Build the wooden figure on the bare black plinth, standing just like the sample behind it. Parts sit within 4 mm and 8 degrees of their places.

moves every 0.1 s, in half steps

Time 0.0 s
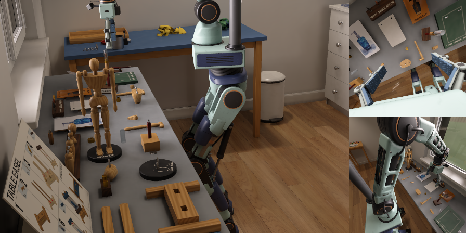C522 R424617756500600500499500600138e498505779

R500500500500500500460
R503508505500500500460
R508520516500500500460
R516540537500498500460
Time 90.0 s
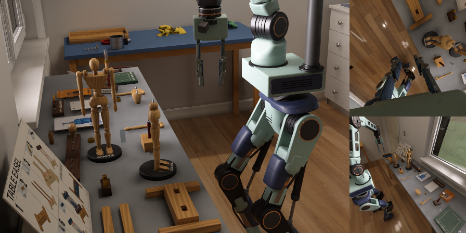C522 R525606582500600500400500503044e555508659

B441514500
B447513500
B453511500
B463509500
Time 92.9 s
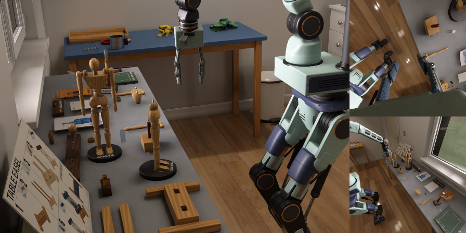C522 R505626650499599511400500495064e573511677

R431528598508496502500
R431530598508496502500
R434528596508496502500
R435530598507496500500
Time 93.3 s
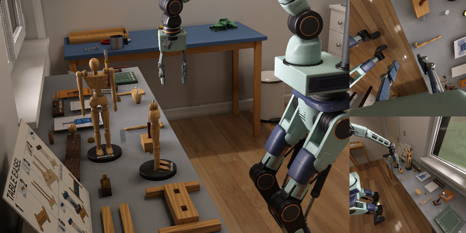C522 R491632672499599517400500492064e563516682

R433532599507496500500
R436532599507496503500
R439532600507496503500
R440532597505496501500
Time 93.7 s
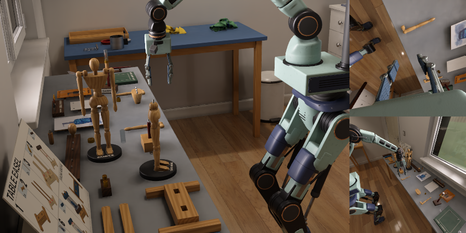C522 R477639694498598521401500489064e553525688

R439534600505498501500
R440534602504498502500
R443534600504496502500
R443536600504498502500
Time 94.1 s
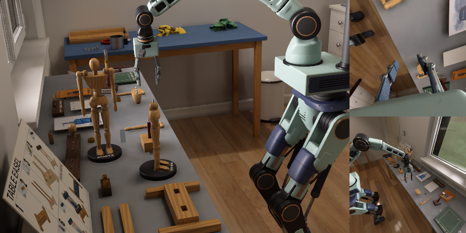C522 R464647716498597524401501487064e543538697

R445536599504498502500
R449536597
R455532584
R463526567
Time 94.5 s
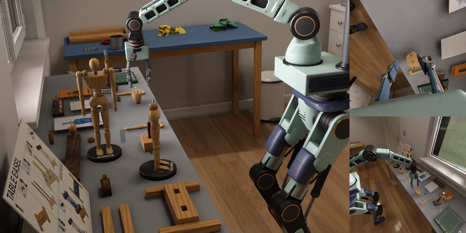C522 R453655737498597525401502486064e535555707

R476516545
R486510527
R495504510
R497502502503500501500
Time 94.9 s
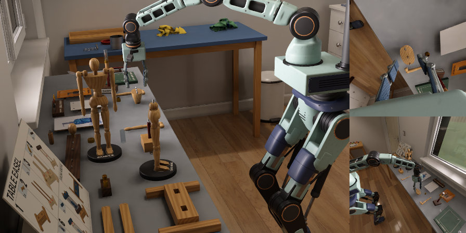C522 R450657744497597525401501486064e533562710

hold
hold
hold
hold
R499498498
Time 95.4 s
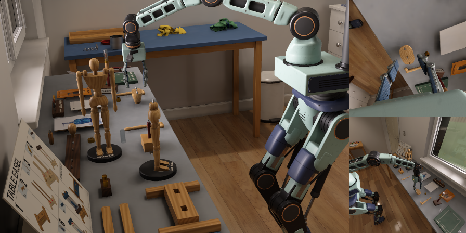C522 R449657744497597526401501486064e533562709

hold
hold
hold
R499532503
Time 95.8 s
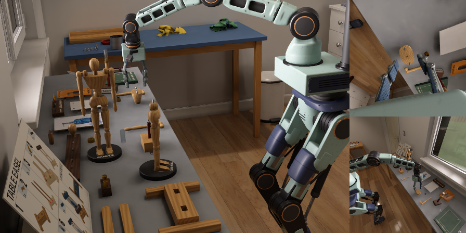C522 R449658744497596526401501486064e533562709

R500560507
R500554507
R499524505
R501508502
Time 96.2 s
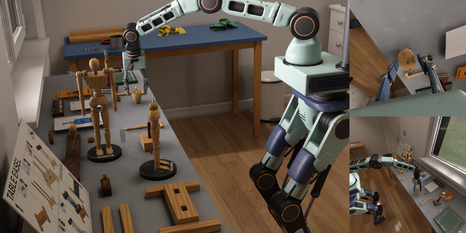C522 R449667745497597526401501486064e532568710

R500506500
hold
hold
R500500500498498501476
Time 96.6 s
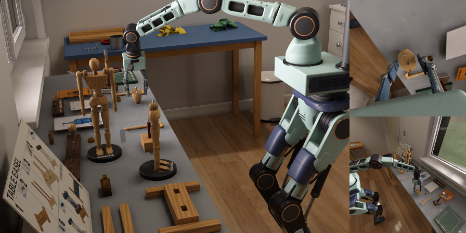C522 R449667745497597526401501486064e532569710

hold
R500500500500500500500
hold
hold
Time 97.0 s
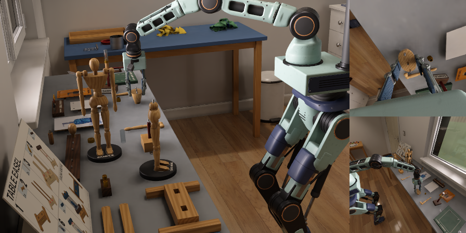C522 R449667745497597526401501485046e532568710

hold
hold
R500500500500500500490
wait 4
R500490500
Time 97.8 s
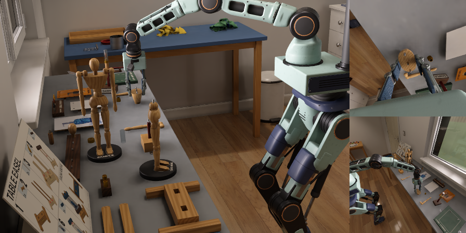C522 R449667745497597526401501485046e532568710

R500478500
R500456500
R501440497498504501500
R503442486496518505500
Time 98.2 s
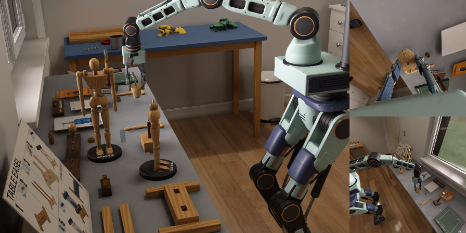C522 R449659745497597525401500486046e533563710

R506454468494534509500
R511460442491546508500
R515458421489554509500
R518456410489556509500
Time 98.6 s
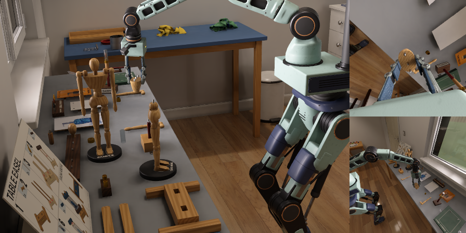C522 R451649733497598520402493520046e536553705

R519456404489554509500
R519456404488554507500
R519456404487554506500
R518456403489554504500
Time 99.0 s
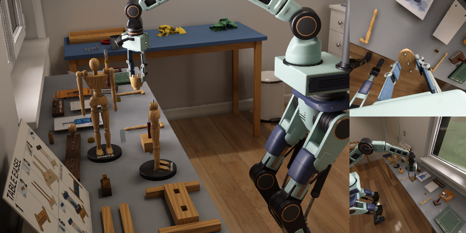C522 R455640712497599513419490558046e540542696

R519456400489554504500
R519456400490554503500
R520456401489554502500
R518458403489552502500
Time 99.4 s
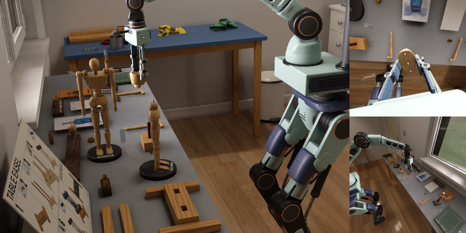C522 R459630690498600507450493586046e545534686

R518458403489554502500
R518458403488554500500
R516458404490554499500
R517460405490554499500
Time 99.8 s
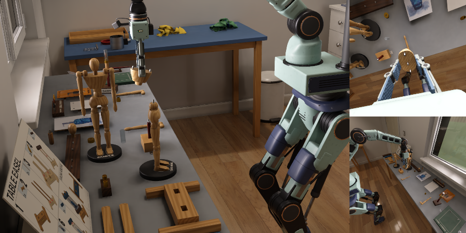C522 R463622671498600501483499599046e549529677

R516458404489554497500
R517460405489554497500
R516462406489556497500
R516464406490556495500
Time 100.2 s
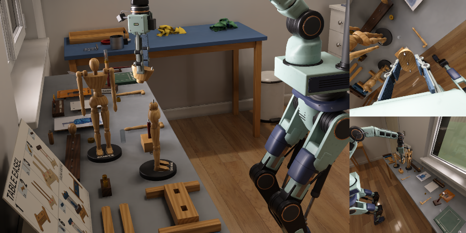C522 R467612648498600493530507595046e553527669

R516464406489556493500
R516468406490556492500
R516468406490556492500
R517472405490556492500
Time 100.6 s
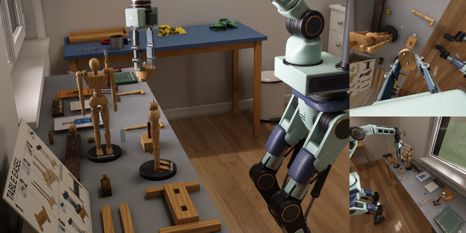C522 R470605627499599487567510574046e554528661

R517476405489556490500
R516480406489556490500
R516486406488554488500
R517494405490554487500
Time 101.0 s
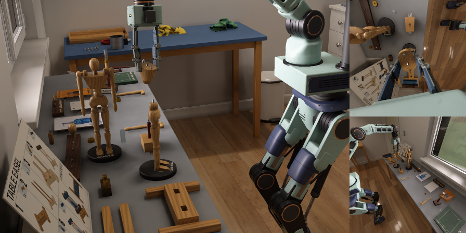C522 R474600606500598479592508539046e555531654

R517504405490552487500
R517514412491542489500
R514518426493534492500
R509516450496522493500
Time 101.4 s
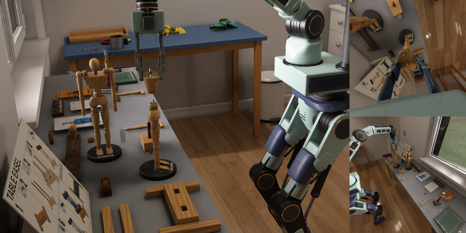C522 R477603587500597474600502506046e556536646

R506512471498512497500
R502506487
hold
hold
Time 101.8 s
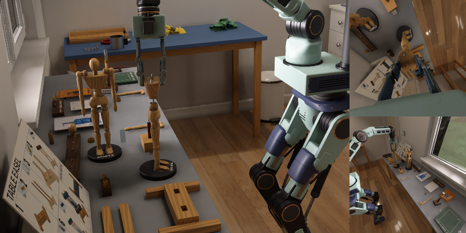C522 R478604583500596473600500501046e555538644

hold
R498502501
R498504501497500499500
R498508501
R499508503
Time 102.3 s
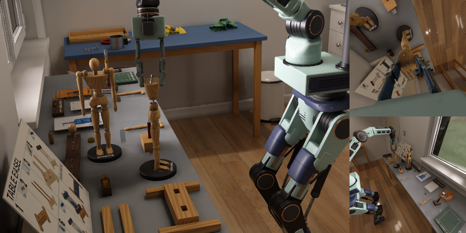C522 R478605583500596472600500501046e555538644

R500510500
R500510500
R500512500
R500510500
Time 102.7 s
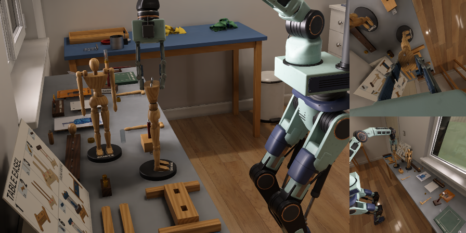C522 R478608583500596472600500501046e555538644

R500508500
hold
hold
R500502500500500500518
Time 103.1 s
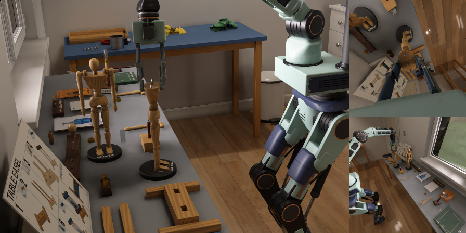C522 R478609583500596472600500501046e555538644

hold
hold
hold
hold
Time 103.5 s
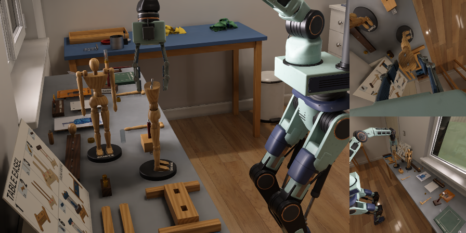C522 R478609583500596472600500501064e555538644

hold
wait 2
R499490503
R500478504
R500460507
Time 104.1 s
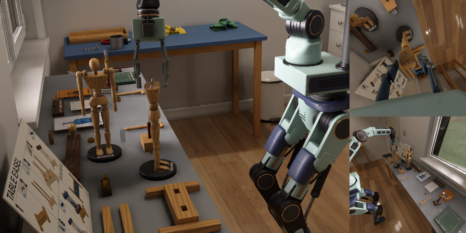C522 R478605584500596472600500501064e555537645

R498452513
R495474538
R492502568500500500489
R488522596498502501500
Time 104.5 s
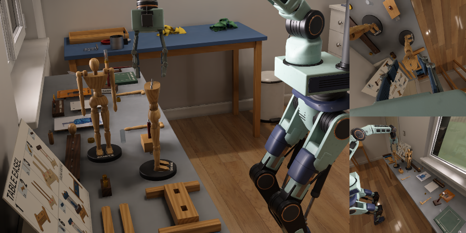C522 R476602595500596472600500501062e556533649

R487530610499504503500
R487534618499508505500
R487536618498512508500
R486538620499516510500
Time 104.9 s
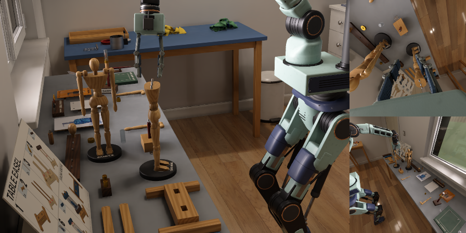C522 R474610621493595470600505493053e561523661

R487538618497516511500
R487538618497516511500
R487538618496518512500
R488540619494520513500
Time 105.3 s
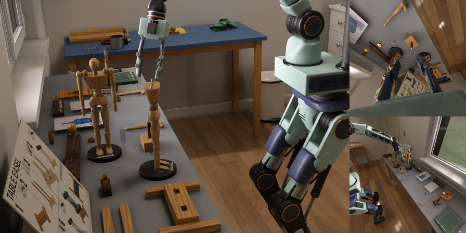C522 R471618647480593468597514480053e564517671

R487538618494520513500
R487538618494520513500
R488540615494522513500
R487542618492524514500
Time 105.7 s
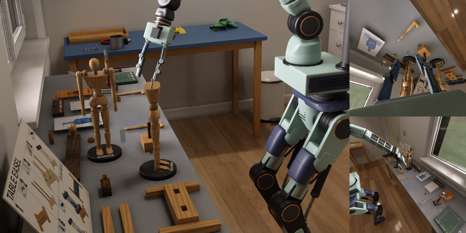C522 R468627673466588467591522464053e564515683

R488540615490522515500
R489540614489522516500
R489540614487522517500
R490540611487524517500
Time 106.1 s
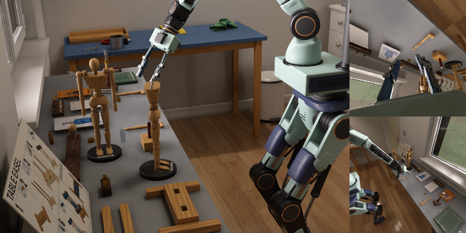C522 R466635695452581467581528449053e562518699

R491538608485524518500
R491540608484524519500
R492540610482524520500
R491540608480524521500e491556585
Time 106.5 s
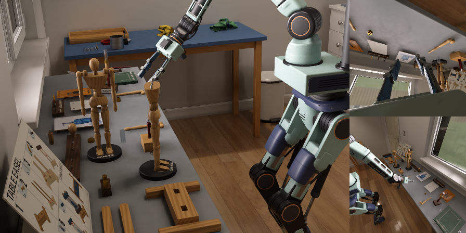C522 R464644718435569468566530431053e560527720

R492542610478526522500
R492544610477526523500
R494546609473526525500
R495548608472524527500
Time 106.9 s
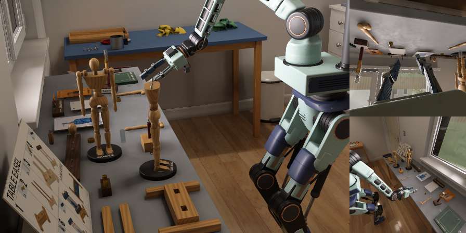C522 R463654743418550471546526415053e559543739

R496548605472522527500
R498552604472522527500
R499552599471520525500
R501550586476514522500
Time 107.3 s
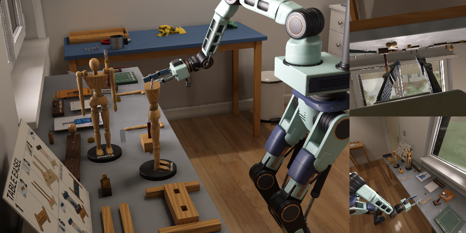C522 R462666768406525477527511404053e562569756

R499542571483510515500
R497528546489506509500
R499518529
R500508512498502501500
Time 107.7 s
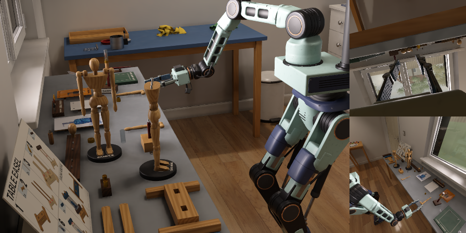C522 R462672778404517478523506403053e565585760

R499502503
hold
R499500498
R496502498
R484518493
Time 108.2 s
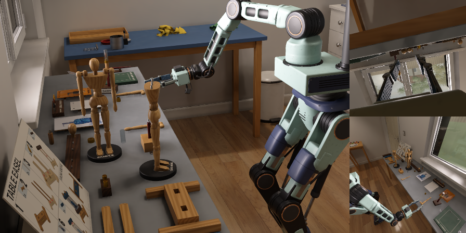C522 R462672778404517479522506403053e565586761

R473534490
R476532491
R487516498
R493506500
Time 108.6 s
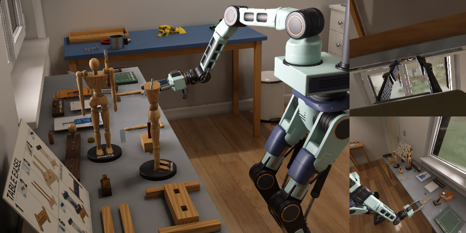C522 R458678776404517479523506403053e562593759

hold
R499502498
R500500500500500500474
hold
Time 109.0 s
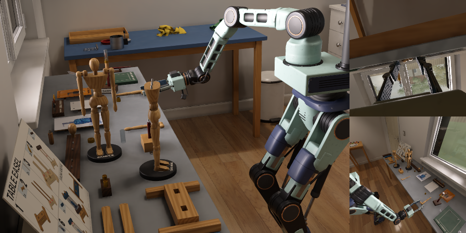C522 R457678776404517479522506403053e562594759

hold
hold
hold
hold
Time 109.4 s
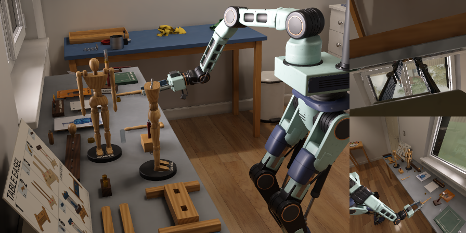C522 R457678776404517479522506403037e562594759

hold
hold
R500486500
R498468501
R498450501
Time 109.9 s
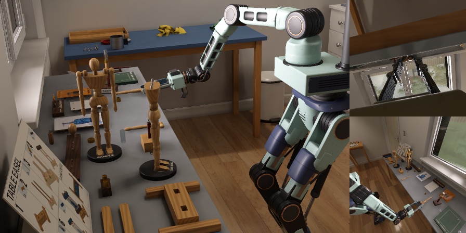C522 R457675776404517479522506403036e562590759

R500440500
R500436500
R500440500
R500450500
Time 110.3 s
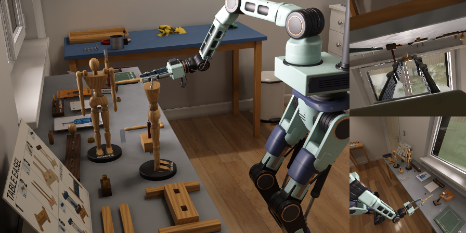C522 R457662776404517479522506403036e564578759

R500462500
R500478500
hold
hold
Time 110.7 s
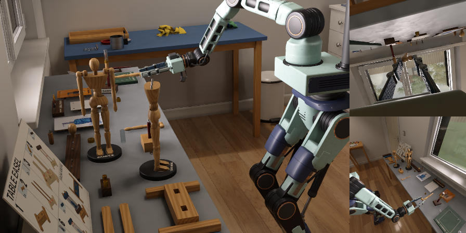C522 R457656776404517479522506403036e564573758

hold
hold
hold
B501502500
B502505500
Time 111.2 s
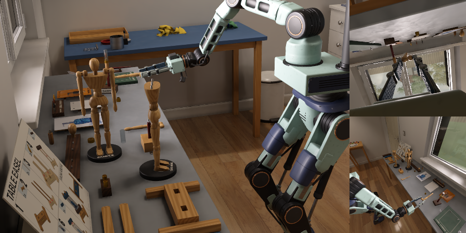C522 R457656776404517479522506403036e564573758

B502509500
B502512500
B502514500
B503516500
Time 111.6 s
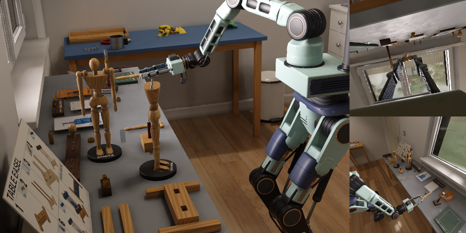C522 R457656771404517479522506403036e564573753

B504519500
B505521500
B505523500
B505525500
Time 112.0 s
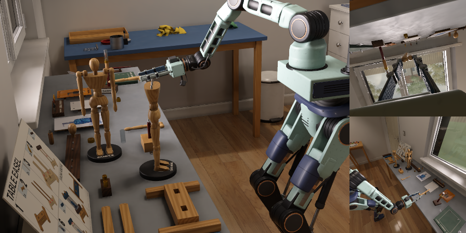C522 R457656760404517479522506403036e565573744

B505528500
B506530500
B506531500
B507533500
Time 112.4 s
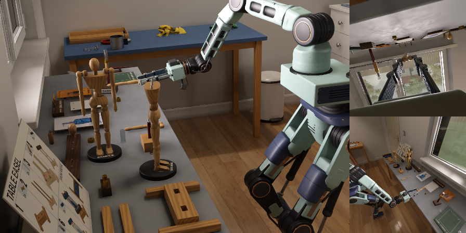C522 R457656747404517479522506403036e565573731

B507534500
B507536500
B507537500
B508538500
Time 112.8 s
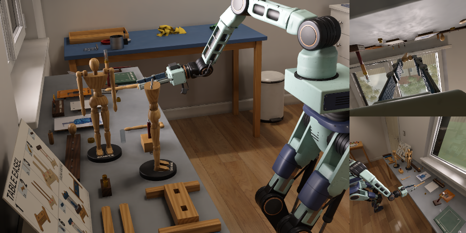C522 R458656730404517479522506403036e565573715

B508538500
B508539500
B508539500
B508539500
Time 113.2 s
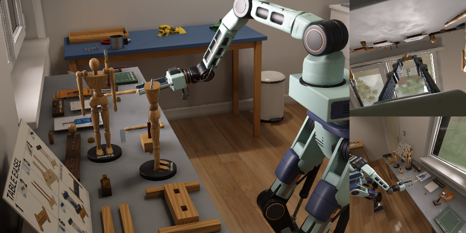C522 R458656715404517479522506403036e566573697

B507539500
B507539500
B508538500
B508538500
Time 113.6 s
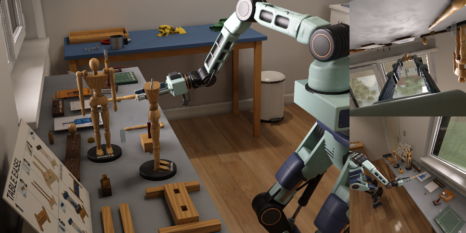C522 R458656695404517479522506403036e566573680

B508537500
B507536500
B507535500
B507533500
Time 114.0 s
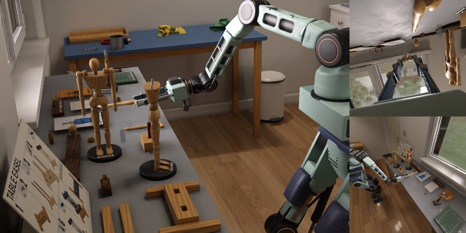C522 R459656679404517479522506403036e566573664

B506531500
B506530500
B506528500
B505526500
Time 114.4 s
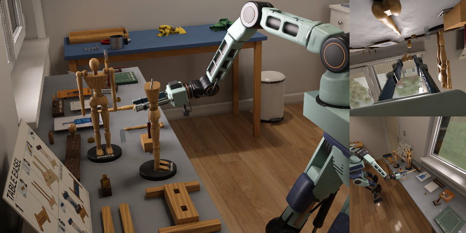C522 R459656666404517479522506403036e567573650

B504524500
B504522500
B504519500
B504516500
